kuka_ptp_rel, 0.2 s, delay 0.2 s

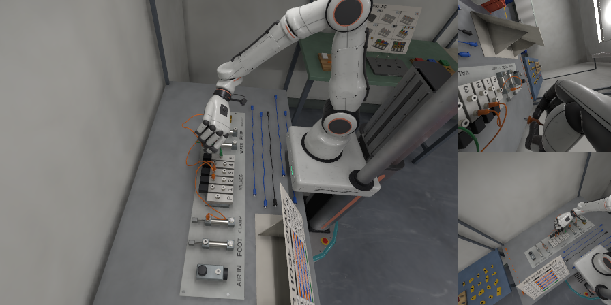R joints 17 14 125 -86 -81 22, 548 89 208, 55 35 -76, -31 93 20, 0, tips 24 52 154, 26 79 156, 9 64 89, -14 61 79, -31 60 72. Torso joints 558. Base. Camera 460 617 903, -2 -60 -80, -100 -5 6

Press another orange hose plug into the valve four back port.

PTP_REL {A1 2.92, A2 7.53, A3 -3.04, A4 -2.77, A5 -6.37, A6 -12.31}
